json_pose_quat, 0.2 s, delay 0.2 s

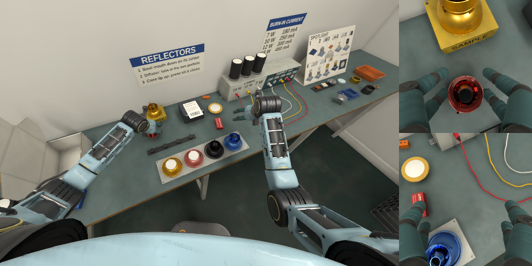R 616 -199 921, 53 -1 -85, -2 -100 0, 112, tips 19 -66 131, 19 66 131, -19 66 131, -19 -66 131. L 567 280 840, 49 5 -87, 9 -100 0, 49, tips 19 33 131, 19 -32 131, -19 -34 131, -19 35 131. Base. Camera 127 6 1456, 58 4 -82, 7 -100 0
{"right": {"position": [0.616, -0.199, 0.921], "rotation": [0.004, 0.961, -0.011, 0.277], "gripper": 0.112, "thumb": [0.019, -0.066, 0.131], "index": [0.019, 0.066, 0.131], "middle": [-0.019, 0.066, 0.131], "ring": [-0.019, -0.066, 0.131]}, "left": {"position": [0.567, 0.280, 0.840], "rotation": [0.013, -0.967, -0.041, -0.251], "gripper": 0.049, "thumb": [0.019, 0.033, 0.131], "index": [0.019, -0.032, 0.131], "middle": [-0.019, -0.034, 0.131], "ring": [-0.019, 0.035, 0.131]}, "base": [0.000, 0.000, 0.000]}

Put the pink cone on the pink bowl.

{"right": {"ring": [-0.019, -0.066, 0.132]}, "left": {"position": [0.517, 0.207, 0.870], "rotation": [-0.011, -0.966, 0.051, -0.252], "thumb": [0.019, 0.032, 0.131], "index": [0.019, -0.033, 0.131], "middle": [-0.019, -0.027, 0.131], "ring": [-0.019, 0.027, 0.130]}}
